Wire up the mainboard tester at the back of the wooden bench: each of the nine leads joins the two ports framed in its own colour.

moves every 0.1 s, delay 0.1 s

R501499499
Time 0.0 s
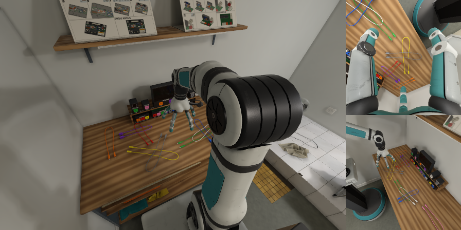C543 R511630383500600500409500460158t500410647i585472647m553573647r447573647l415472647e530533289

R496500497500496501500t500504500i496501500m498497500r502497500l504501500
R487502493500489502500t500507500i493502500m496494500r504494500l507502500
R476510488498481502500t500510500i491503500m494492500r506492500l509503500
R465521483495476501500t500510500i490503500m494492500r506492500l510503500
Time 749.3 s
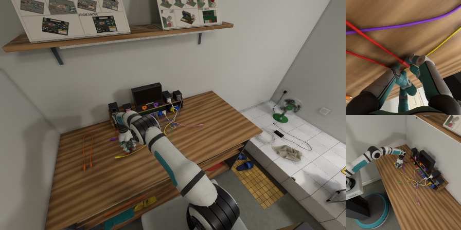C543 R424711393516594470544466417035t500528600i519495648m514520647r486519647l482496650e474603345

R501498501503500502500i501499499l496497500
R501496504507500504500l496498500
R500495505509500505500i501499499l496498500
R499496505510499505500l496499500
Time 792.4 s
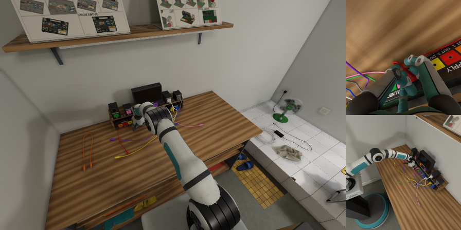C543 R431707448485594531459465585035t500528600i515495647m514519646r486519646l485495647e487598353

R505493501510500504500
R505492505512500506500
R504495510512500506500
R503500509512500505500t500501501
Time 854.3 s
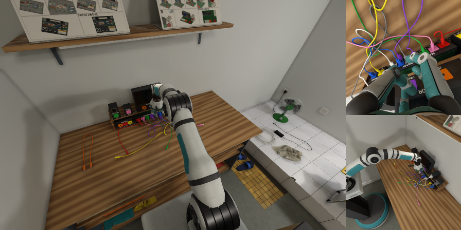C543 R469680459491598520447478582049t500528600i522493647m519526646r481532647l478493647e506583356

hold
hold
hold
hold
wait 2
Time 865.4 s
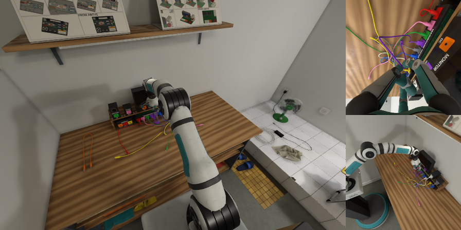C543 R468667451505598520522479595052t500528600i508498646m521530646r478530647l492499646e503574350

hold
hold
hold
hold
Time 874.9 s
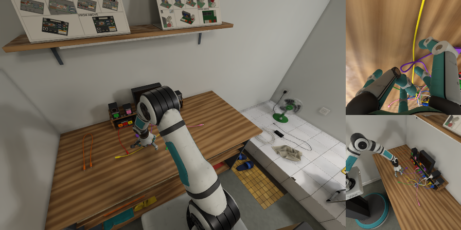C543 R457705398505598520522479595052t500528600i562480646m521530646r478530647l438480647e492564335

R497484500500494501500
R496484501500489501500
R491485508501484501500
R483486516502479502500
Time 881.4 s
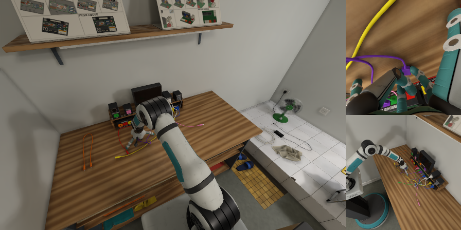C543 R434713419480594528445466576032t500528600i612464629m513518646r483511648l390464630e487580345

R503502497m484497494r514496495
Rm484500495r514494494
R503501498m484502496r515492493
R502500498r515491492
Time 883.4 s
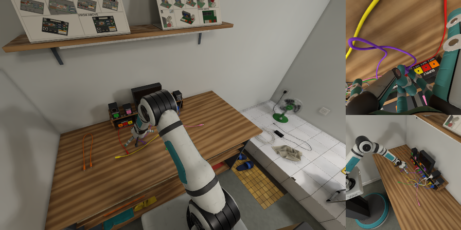C543 R434702419468583545451445568025t500528600i612464629m502528646r497495637l390464630e490570340

R501498500
hold
hold
R502498500496499498500
R501498499492497495500
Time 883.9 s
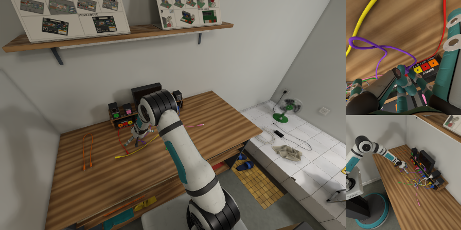C543 R433702419468583545451445568025t500528600i612464629m502528646r497495637l390464630e490569339

R501497499491493493500
R501498498491488493500
R501498498492484493500
R501500497493482493500
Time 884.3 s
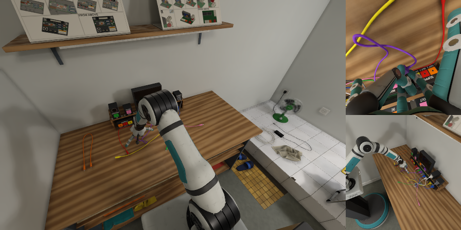C543 R434702419472591530437459566025t500528600i612464629m502528646r497495637l390464630e491570341

R502501498494482494500
R502501498495482495500
R502501498497481496500
R501501498498481497500
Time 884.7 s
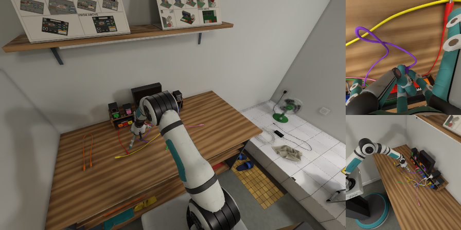C543 R434702417474595515418470549025t500528600i612464629m502528646r497495637l390464630e491574344

R501501499499482498500
R501502499499482498500
R501503499500482499500
R501503499500482500500
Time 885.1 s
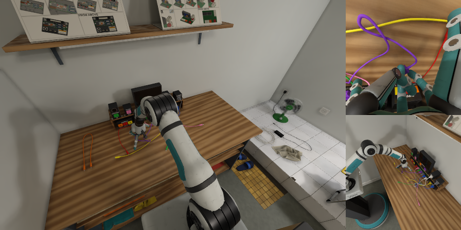C543 R434704417475597506407474525025t500528600i612464629m502528646r497495637l390464630e491577346

R501504499500481500500
R501505499500481500500
R501505500500482500500
R501506500500482500500
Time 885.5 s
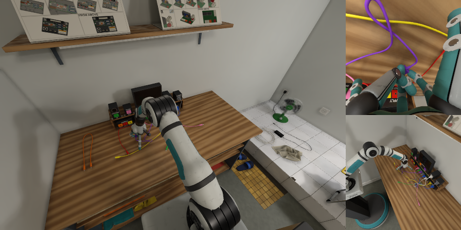C543 R434706416474597499403474498025t500528600i612464629m501528646r497495637l390464630e491581348

R500505500500482501500
R500506500500482501500
R500506501500482500500
R501507501500484500500
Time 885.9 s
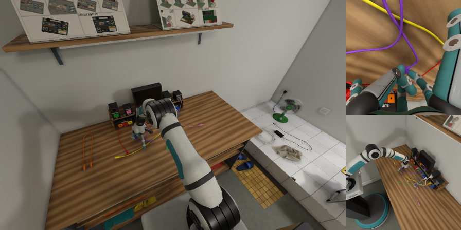C543 R433709416475596492408474472025t500528600i612464629m501528646r497495637l390464630e491586351

R501506500500489500500
R501505500500494500500
R501504500501497500500
R501503499
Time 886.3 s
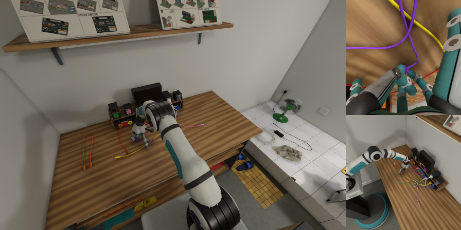C543 R433712417477597488413474459025t500528600i612464629m501528646r497495637l390464630e490591352

R501502499
hold
hold
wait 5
Rm503504500r507502500
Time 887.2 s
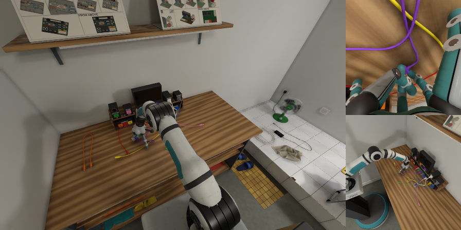C543 R433713417477597489413474458025t500528600i612464629m501528646r498495637l390464630e490592353

Rm507510498r511504499
Rm507509498r514505498
Rm507509498r511505499
Rm509504501r499500500
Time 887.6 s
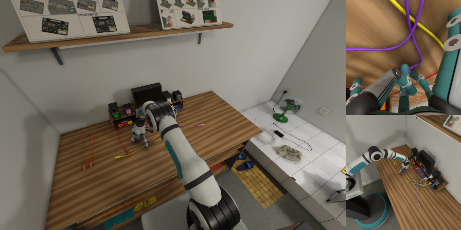C543 R433713417477597489413474458029t500528600i612464629m505533645r505498636l390464630e490592353

Rm510497502r494497500
Rm509494502r493497500
Rm506493502
Rm504495501
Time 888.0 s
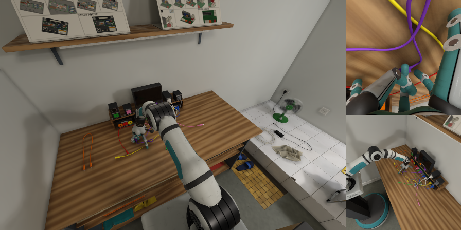C543 R433713416477597489413474458032t500528600i612464629m517535646r505497636l390464630e490592353

hold
hold
Rm501499500
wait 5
R502495500
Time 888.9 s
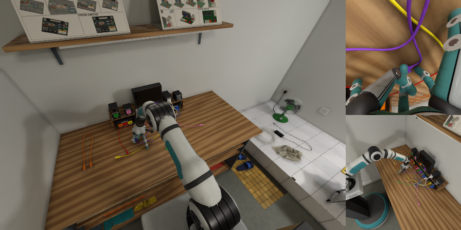C543 R433713416477597489413474458030t500528600i612464629m522530647r503497636l390464630e490592353

R502490500
R502483500
R502480499500501500500
R503482497500506499500
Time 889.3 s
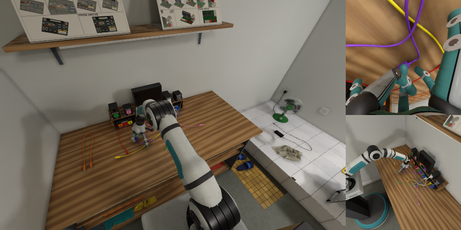C543 R433708417477597489413474458030t500528600i612464629m522530647r503497636l390464630e490589352

R504487494500512497500
R503488493501519496500
R502488492502523495500
R502488492502524496500
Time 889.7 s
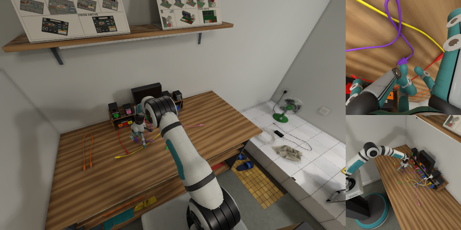C543 R434703415479598495405479478030t500528600i612464629m522530647r503497636l390464630e491582348

R502490494502525497500
R501491495503525499500
R500492495503524500500
R501493495503524500500
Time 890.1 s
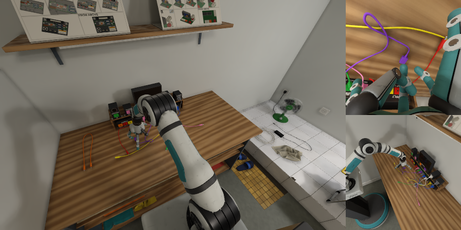C543 R435699412483598505402482513030t500528600i612464629m522530647r503497636l390464630e490574343

R501494496503524501500
R501494497503524503500
R501496497503524504500
R501497497503524505500
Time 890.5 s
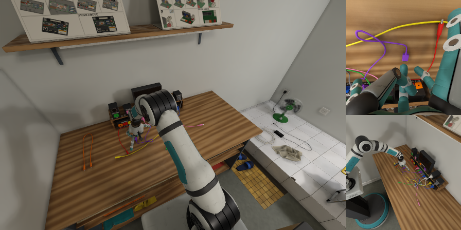C543 R435697411484597516414478546030t500528600i612464629m522530647r503497636l390464630e490569339

R501499496502524505500
R500501497502523506500
R500503498502522507500
R501505498501518506500
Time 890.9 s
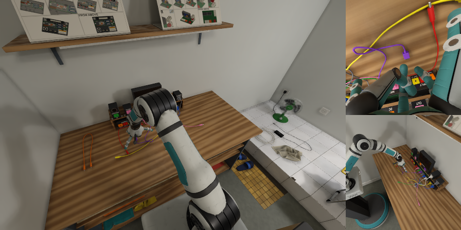C543 R434697411483596524433471569030t500528600i612464629m522530647r503497636l390464630e490567337

R501505499500512504500
R502504499500506502500
hold
hold
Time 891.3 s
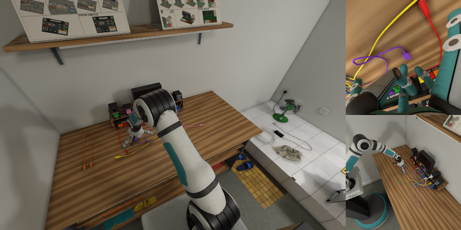C543 R434699411482594528450467580030t500528600i612464629m522530647r503497636l390464630e489567336

R501498500
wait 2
Rm499498500r494507505
Rr496504501
Rr496504501
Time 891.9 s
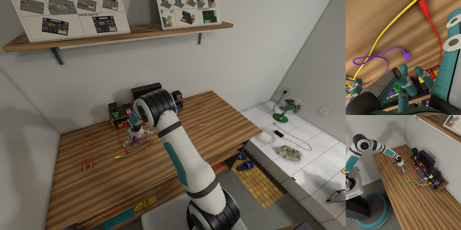C543 R434699411482594528450467580029t500528600i612464629m522529647r502498637l390464630e489567336

Rr497504501
Rr496505501
Rr496505502
Rr496506502
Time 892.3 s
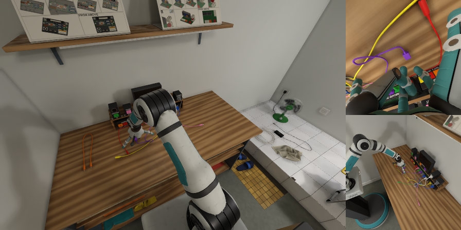C543 R434699411482594528450467580028t500528600i612464629m521528646r498503639l390464630e489567336

Rr495506503
Rr495507503
Rr495507503
Rr495507503
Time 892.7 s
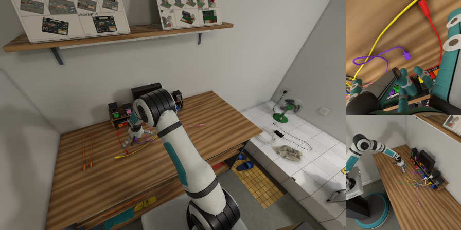C543 R434699411482594528450467580035t500528600i612464629m521528646r492511641l390464630e489567336

Rr495507502
Rr495507502
Rr495507502
Rr495507502
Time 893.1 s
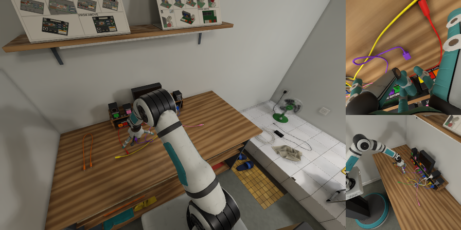C543 R434699411482594528450467580041t500528600i612464629m521528646r486519644l390464630e489567336

Rr495507502
Rr496506501
hold
Rr499502500
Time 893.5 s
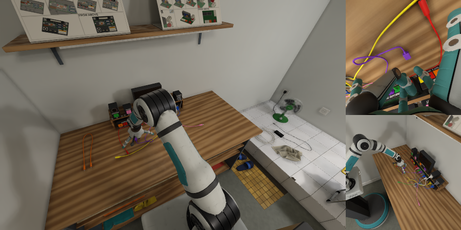C543 R434699411482594528450467580048t500528600i612464629m521528646r481526646l390464630e489567336

hold
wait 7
R498508499499505500500
R494517499499509500500
R493521500500511500500
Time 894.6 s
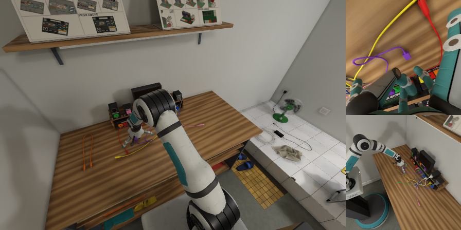C543 R434700411483594528452467582049t500528600i612464629m521528646r480528647l390464630e488568337

R493520500500510500500
R497518499500506500500
R500515499
R501511500
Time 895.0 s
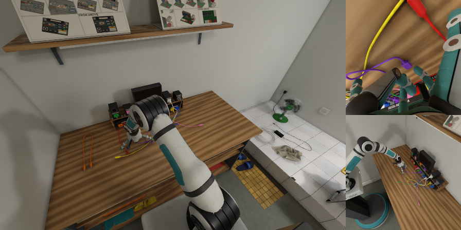C543 R431710411488595529463468587049t500528600i612464629m521528646r480528647l390464630e484575339

R501507500
R501503500
R501502499
hold
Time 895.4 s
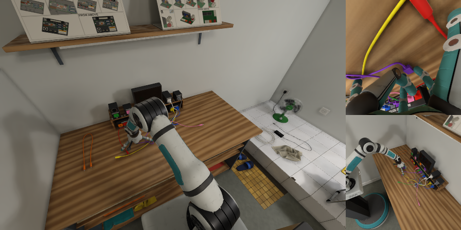C543 R431713411488595530464468587049t500528600i612464629m521528646r480528647l389464630e483578340

hold
hold
hold
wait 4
R502502498
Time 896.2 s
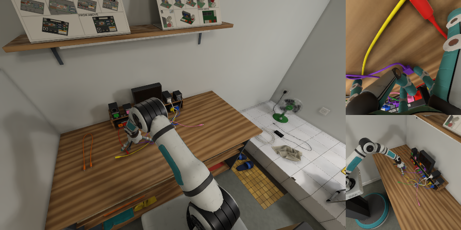C543 R431713411489595530463468587049t500528600i612464629m521528646r480528647l389464630e482578340

R502503498
hold
hold
Ri499500500m497496501r503496501
Ri499500501
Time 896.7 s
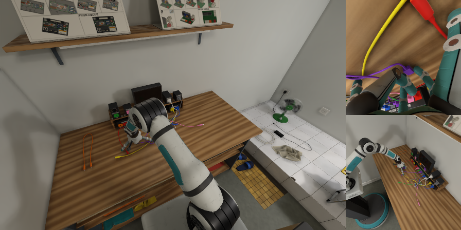C543 R431714411489595530463468587049t500528600i612464629m521528646r480528647l389464630e482578340

Rm497496501r503496501
Ri500499500m497496501r503495501
Ri500499500m496495500r504495500
Rm496496501r504495500
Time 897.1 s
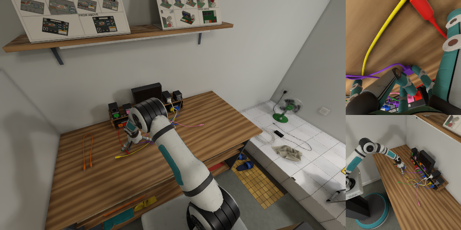C543 R431714411489595530463468587042t500528600i611464629m518524648r483523648l389464630e482578340

R503503498m495496500r505494499
Ri500501500m494496499r505494498
Rm494495499r505496499
hold
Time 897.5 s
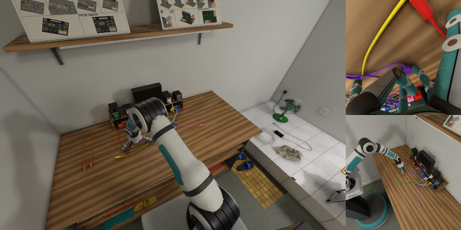C543 R429711407488594531464467588039t500528600i612463629m518523650r484520649l389464630e479576335

Rm494496498r505498499
Rm494496498
hold
hold
Rm494495498r505499499
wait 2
R503504498
R503503498
R503502498m494495497r505500499
Rm493494497
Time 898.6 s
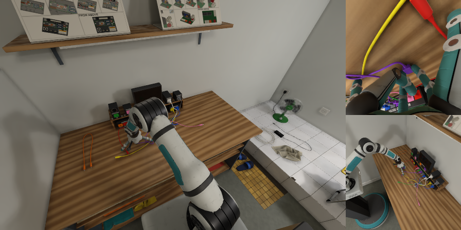C543 R429711407488594531465467588039t500528600i611464629m517522650r484520649l389464630e480576335

R502501498
R502500498m494495498
R502499499m494496498
R502499499
